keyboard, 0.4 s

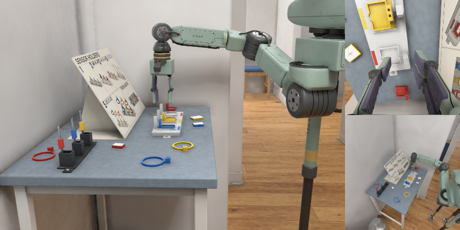R -44 287 1320, -1 100 0, -98 -1 22, 42. Base. Camera 369, -1 26 97, 100 2 0

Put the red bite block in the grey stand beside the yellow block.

> d4 f7 w68 e37
